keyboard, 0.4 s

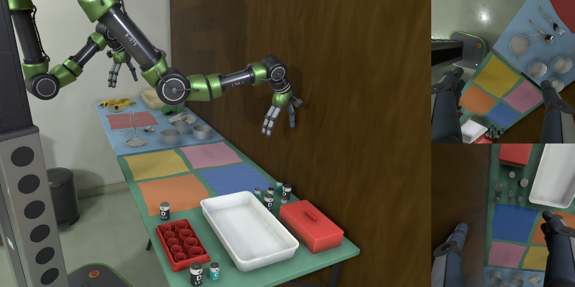R 252 433 1154, 0 100 0, -78 0 -62, 126, tips 0 -72 147, 12 73 147, -12 73 147. L -413 362 1520, 0 100 0, 52 0 85, 126, tips 0 75 145, 12 -74 147, -12 -74 147. Base. Camera 1523, 1 40 92, 100 -3 0

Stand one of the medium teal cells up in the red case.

R> a35 f1 s23 q9 x29 thumb 0 18 0 index 0 -16 -1 middle 0 -16 -1
